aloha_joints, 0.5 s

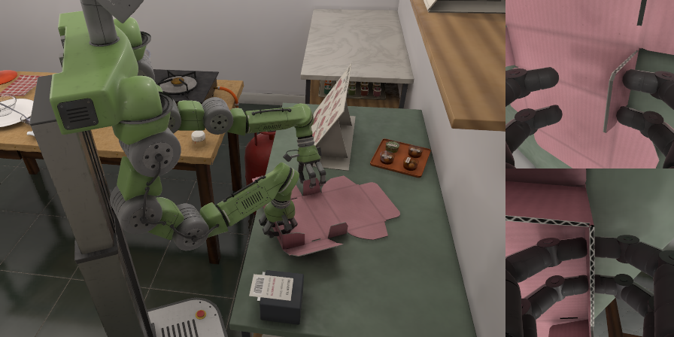R joints -13 -22 51 73 55 -127 -120, 424 -76 39, -2 17 -99, -100 0 2, 0, tips 18 -7 130, 18 6 131, -18 7 130, -18 -8 130. L joints -1 22 44 18 62 -102 -61, 613 67 63, 1 -50 -87, 0 87 -50, 49, tips 18 33 131, 18 -32 131, -18 -32 131, -18 32 131. Torso joints 775. Base. Camera 80 -1069 1098, 21 77 -61, 96 -29 -4
[-0.010, 0.375, 0.774, 0.322, 1.074, -1.774, -1.057, 0.39, 0.018, 0.033, 0.131, 0.018, -0.032, 0.131, -0.018, -0.032, 0.131, -0.018, 0.032, 0.131, -0.224, -0.382, 0.897, 1.277, 0.956, -2.214, -2.098, 0.00, 0.018, -0.007, 0.130, 0.018, 0.006, 0.131, -0.018, 0.007, 0.130, -0.018, -0.008, 0.130, 0.775, 0.000, 0.000, 0.000]

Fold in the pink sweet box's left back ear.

[-0.134, 0.457, 0.644, 0.313, 0.950, -1.633, -1.029, 0.37, 0.019, 0.031, 0.130, 0.018, -0.032, 0.131, -0.018, -0.033, 0.131, -0.018, 0.032, 0.131, -0.234, -0.374, 0.896, 1.265, 0.949, -2.221, -2.092, 0.00, 0.018, 0.007, 0.119, 0.018, -0.017, 0.114, -0.018, -0.016, 0.113, -0.018, 0.017, 0.108, 0.775, 0.000, 0.000, 0.000]
